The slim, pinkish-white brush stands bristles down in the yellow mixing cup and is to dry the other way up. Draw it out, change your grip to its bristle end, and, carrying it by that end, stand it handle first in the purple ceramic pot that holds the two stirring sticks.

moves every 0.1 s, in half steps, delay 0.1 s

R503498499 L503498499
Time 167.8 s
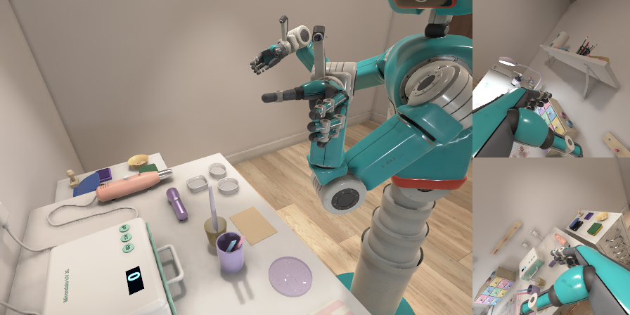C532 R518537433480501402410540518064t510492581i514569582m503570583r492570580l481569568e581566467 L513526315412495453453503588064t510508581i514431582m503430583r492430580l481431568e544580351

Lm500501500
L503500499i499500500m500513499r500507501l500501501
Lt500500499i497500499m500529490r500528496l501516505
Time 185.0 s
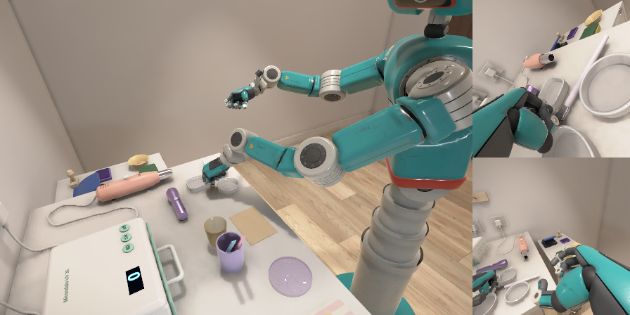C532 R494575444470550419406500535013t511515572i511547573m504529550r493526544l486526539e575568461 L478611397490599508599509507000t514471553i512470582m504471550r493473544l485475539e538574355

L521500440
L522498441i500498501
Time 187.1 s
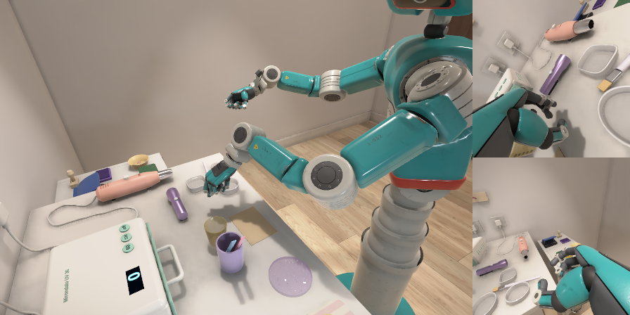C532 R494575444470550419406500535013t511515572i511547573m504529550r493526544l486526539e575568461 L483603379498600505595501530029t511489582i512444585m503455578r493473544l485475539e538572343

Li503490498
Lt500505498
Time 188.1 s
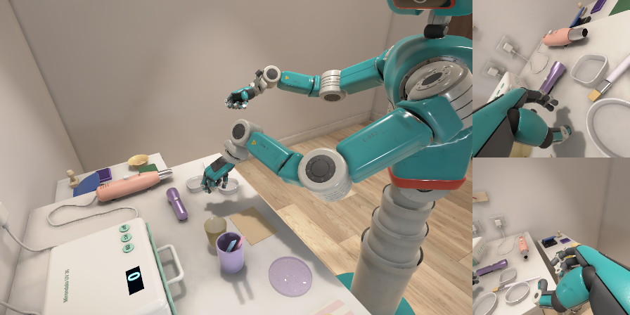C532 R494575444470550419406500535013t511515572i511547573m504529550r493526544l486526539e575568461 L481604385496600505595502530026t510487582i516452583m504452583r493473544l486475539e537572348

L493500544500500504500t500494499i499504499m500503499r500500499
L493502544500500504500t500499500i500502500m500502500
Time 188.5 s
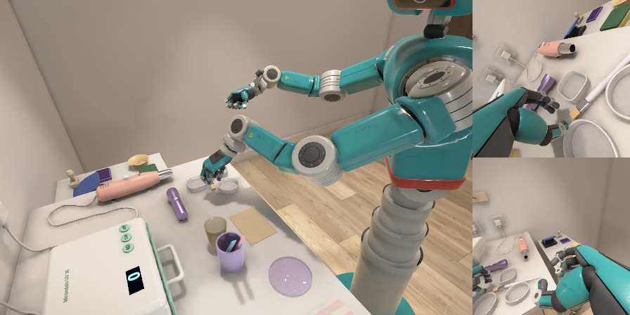C532 R494575444470550419406500535013t511515572i511547573m504529550r493526544l486526539e575568461 L479604395493600505595506529018t510483582i516455583m504454583r493473543l486475539e536571358

L496500528500500504500
L498498520
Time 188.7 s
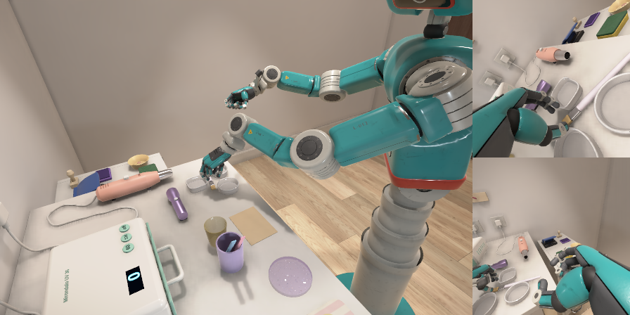C532 R494575444470550419406500535013t511515572i511547573m504529550r493526544l486526539e575568461 L478604399491599506595507529019t510484582i516455583m504454583r494473544l486475539e536569362

L500498512
L502498504
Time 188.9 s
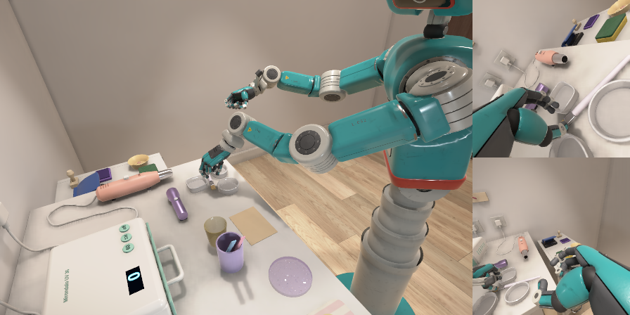C532 R494575444470550419406500535013t511515572i511547573m504529550r493526544l486526539e575568461 L477604402490599505595508529019t510483582i515455583m504454583r493473544l486475539e537568366

L504498500501502503500
L504498498
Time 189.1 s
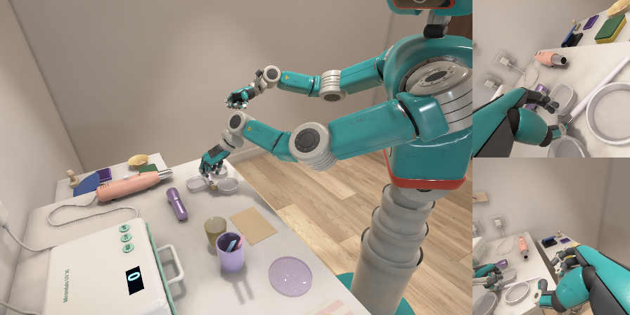C532 R494575444470550419406500535013t511515572i511547573m504529550r493526544l486526539e575568461 L477604402489599505595509529019t510483582i515455583m504454583r493473544l486475539e537568366

L504498498500500500500
hold
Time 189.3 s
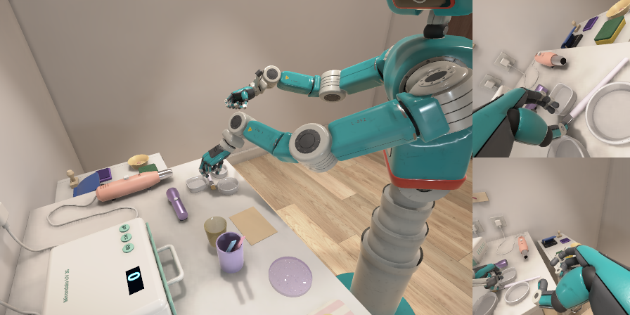C532 R494575444470550419406500535013t511515572i511547573m504529550r493526544l486526539e575568461 L477605402489599505595509529019t510483582i515455583m504454583r493473544l486475539e537568366

R504498498
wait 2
L503498495
L504498493
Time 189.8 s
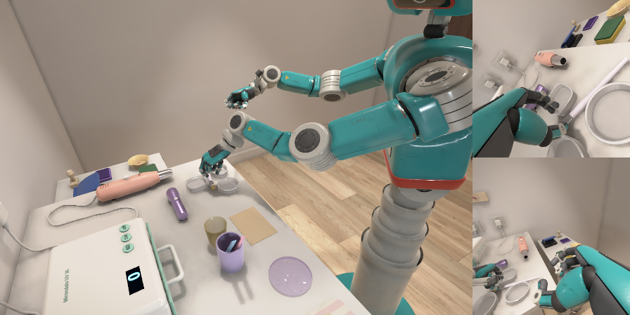C532 R494575444470550419406500535013t511515572i511547573m504529550r493526544l486526539e575568461 L477604402490599505595509529019t510483582i515455583m504454583r493473544l486475539e537568366

hold
hold
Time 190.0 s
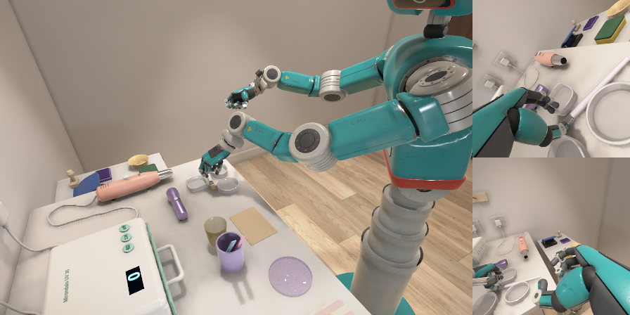C532 R494575444470550419406500535013t511515572i511547573m504529550r493526544l486526539e575568461 L477605402490599505595508529019t510483582i515455583m504454583r493473544l486475539e537568366

L509510501504498500500
L510522503507498500500
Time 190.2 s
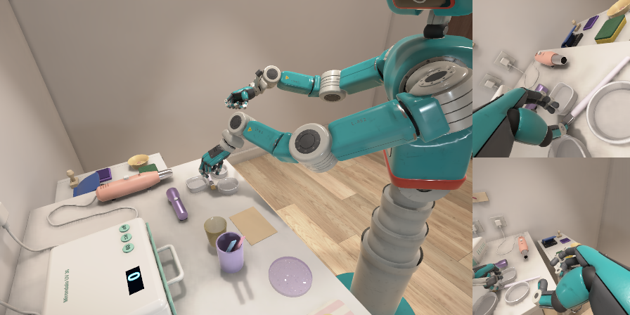C532 R494575444470550419406500535013t511515572i511547573m504529550r493526544l486526539e575568461 L477605402490599506595508529019t510483582i515455583m504454583r493473544l486475539e537569366

L508524502506496497500
L505518499506496497500
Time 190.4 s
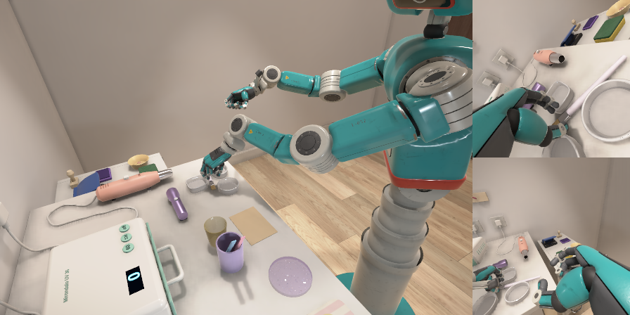C532 R494575444470550419406500535013t511515572i511547573m504529550r493526544l486526539e575568461 L478608403490599508595507530019t510483582i515455583m504454583r493473544l486475539e538569367

L502510497505498496500
L499502495
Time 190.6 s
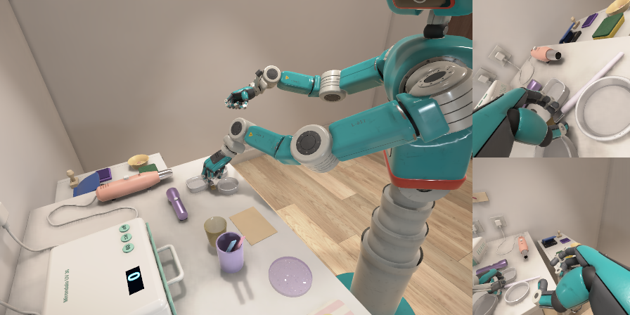C532 R494575444470550419406500535013t511515572i511547573m504529550r493526544l486526539e575568461 L478609403491599510595505531019t510483582i515455583m504454583r493473544l486475539e538569367

L492498493501498498500
L485500489501496498500
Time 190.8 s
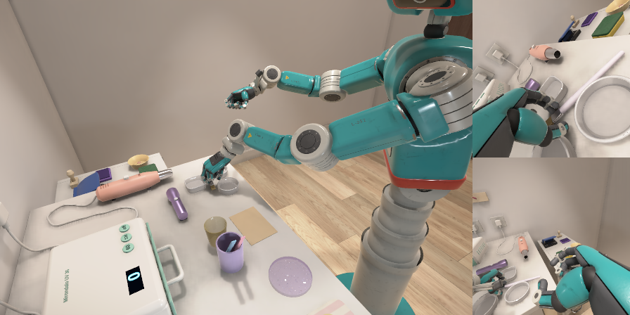C532 R494575444470550419406500535013t511515572i511547573m504529550r493526544l486526539e575568461 L478610403492599511595504532019t510483582i515455583m504455583r493473544l486475539e538569368

L485498487
L489498487
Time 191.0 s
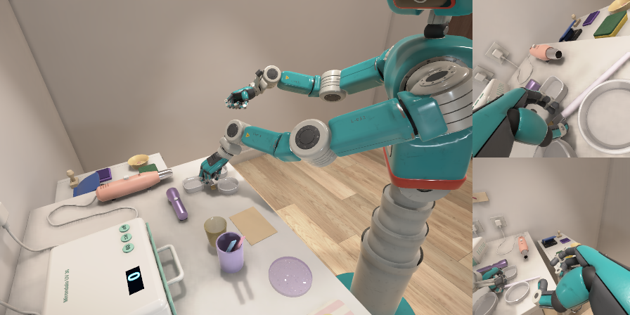C532 R494575444470550419406500535013t511515572i511547573m504529550r493526544l486526539e575568461 L475610402493599511594503533018t510483582i515455583m504456582r493473544l486475539e537566371

L502500489500498496500
L514500492498496492500m500498501
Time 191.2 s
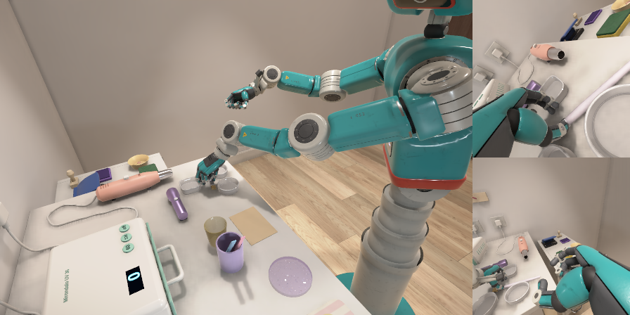C532 R494575444470550419406500535013t511515572i511547573m504529550r493526544l486526539e575568461 L473610401493599511594503533019t510483582i515455583m504456582r493473544l486475539e537564372

L516506493497498489500
L513510494498500492500
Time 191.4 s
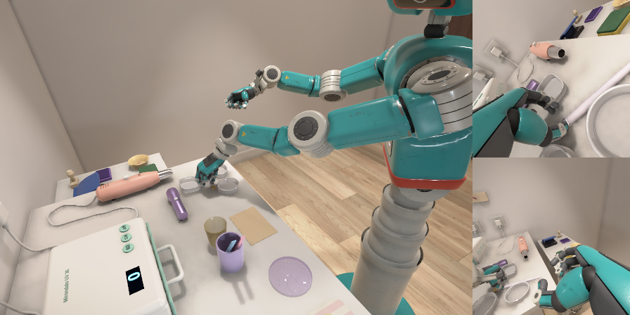C532 R494575444470550419406500535013t511515572i511547573m504529550r493526544l486526539e575568461 L474610401496599510594500535018t510483582i515455583m504456582r493473544l486475539e537563374

L510510494499500495500m500495501
hold
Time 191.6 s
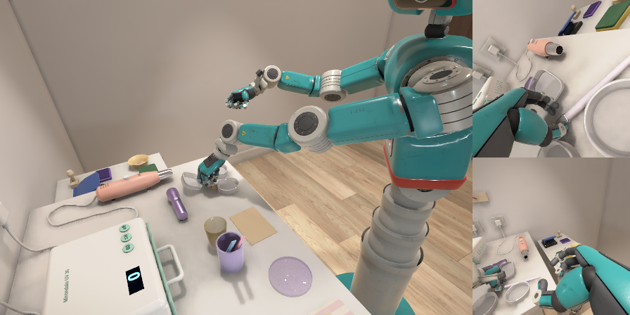C532 R494575444470550419406500535013t511515572i511547573m504529550r493526544l486526539e575568461 L475611401498600509594498535018t510483582i515455583m504456583r493473544l486475539e537562375

Lm500499500
hold
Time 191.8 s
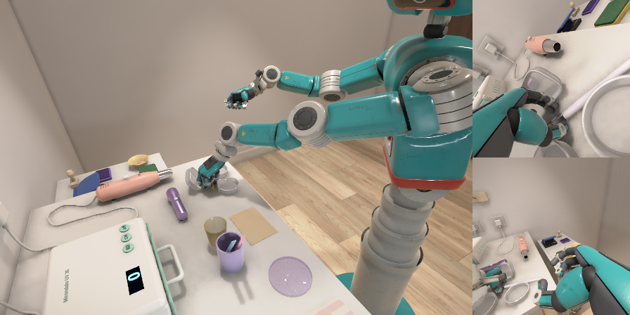C532 R494575444470550419406500535013t511515572i511547573m504529550r493526544l486526539e575568461 L475612401500600509594497535019t510483582i515455583m504454583r493473544l486475539e537560377

Lm500501500
L508498493
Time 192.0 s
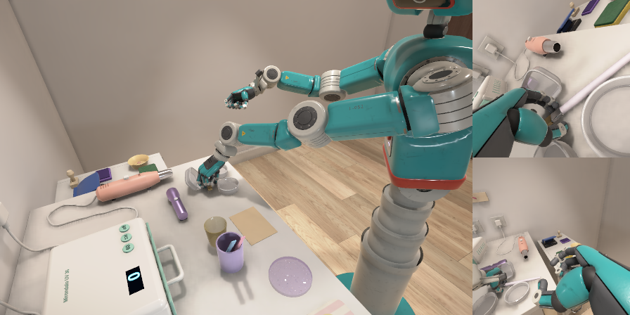C532 R494575444470550419406500535013t511515572i511547573m504529550r493526544l486526539e575568461 L475612401500600509594497535020t510483582i515455583m504454583r493473544l486475539e537561377

hold
hold
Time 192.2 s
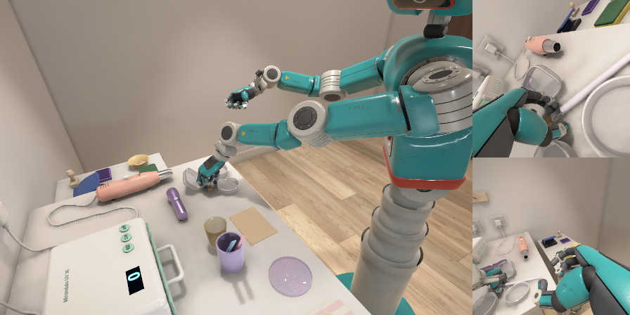C532 R494575444470550419406500535013t511515572i511547573m504529550r493526544l486526539e575568461 L475612401500600509594497535019t510483582i515455583m504454582r493473544l486475539e537560377

hold
hold
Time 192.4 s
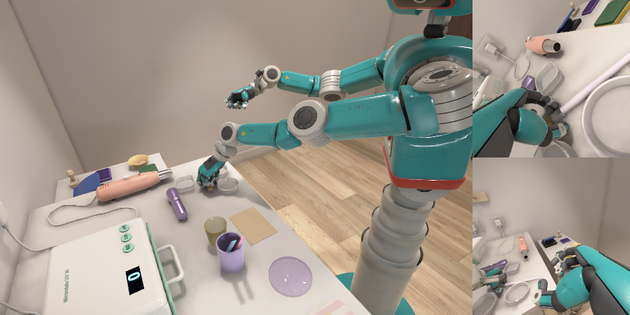C532 R494575444470550419406500535013t511515572i511547573m504529550r493526544l486526539e575568461 L475612401500600509594497535019t510483582i515455583m504454582r493473544l486475539e537560377

hold
hold
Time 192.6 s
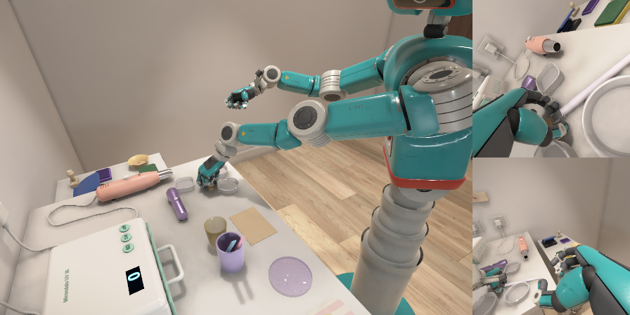C532 R494575444470550419406500535013t511515572i511547573m504529550r493526544l486526539e575568461 L475612401500600509594497535019t510483582i515455583m504454582r493473544l486475539e537560377

hold
L508496493500502500500t500496500i500504500m500505500
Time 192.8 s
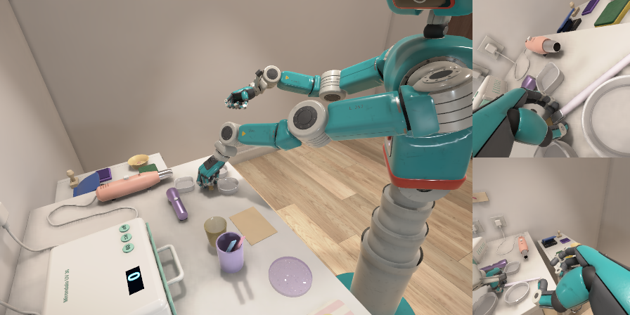C532 R494575444470550419406500535013t511515572i511547573m504529550r493526544l486526539e575568461 L475612401500600509594497535019t510483582i515455583m504454582r493473544l486475539e537560377

L508496493500504500500
L508498493500506500500t500496500i500505500m500505500
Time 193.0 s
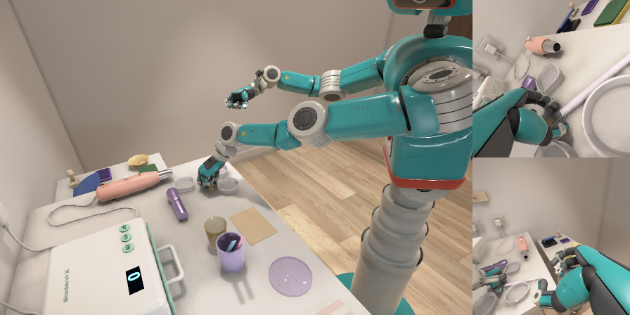C532 R494575444470550419406500535013t511515572i511547573m504529550r493526544l486526539e575568461 L475612401500600508594497533014t510481582i515457583m504458583r493473544l486475539e537562376

L510498494502508501500t500496500i500505500m500505500
Lt500498500i500505500m500505500
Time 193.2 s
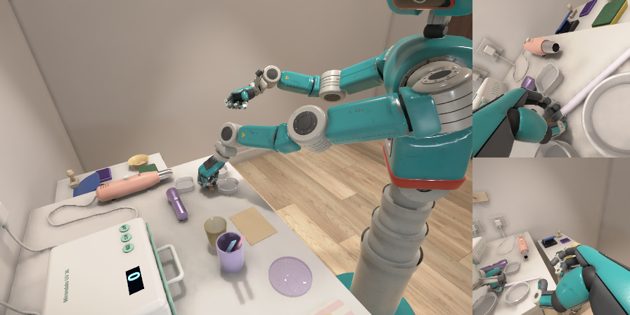C532 R494575444470550419406500535013t511515572i511547573m504529550r493526544l486526539e575568461 L475612401500600509595497531011t510480582i515460583m504459583r493473544l486475539e537564373

Lt500501500i500505500m500499500
L507498495t500494498i500502499m500501499r500500499
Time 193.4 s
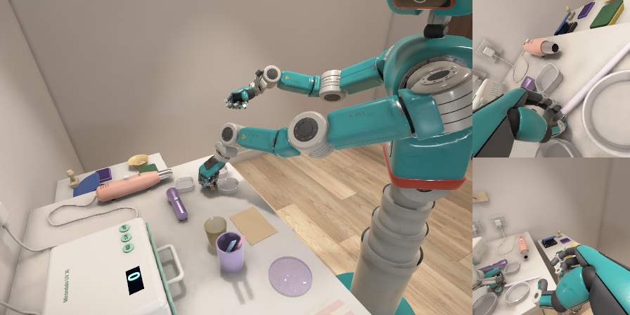C532 R494575444470550419406500535013t511515572i511547573m504529550r493526544l486526539e575568461 L475612400500600509595497530010t510481583i516462583m505460583r493473544l486475539e537564372

Lt501490497m499502499r500500498l500500499
Ll501500498
